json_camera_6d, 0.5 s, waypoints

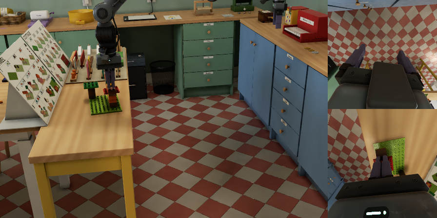R -214 -100 1538, 4 92 40, -98 12 -19, 6. L 635 -476 2134, 4 92 40, -13 40 -91, 94. Base. Camera 1389, -4 -92 -40
{"right": {"position": [-0.214, -0.100, 1.538], "rotation": [0.219, 0.381, -0.898, -0.975, 0.119, -0.187], "gripper": 0.006}, "left": {"position": [0.635, -0.476, 2.134], "rotation": [0.991, 0.014, -0.132, -0.127, 0.402, -0.907], "gripper": 0.094}, "base": [0.000, 0.000, 0.000]}

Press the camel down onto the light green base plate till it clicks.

{"right": {"position": [-0.214, -0.093, 1.541], "rotation": [0.219, 0.380, -0.899, -0.975, 0.119, -0.188], "gripper": 0.008}, "left": {"position": [0.635, -0.476, 2.134], "rotation": [0.991, 0.014, -0.132, -0.127, 0.402, -0.907], "gripper": 0.094}, "base": [0.000, 0.000, 0.000]}
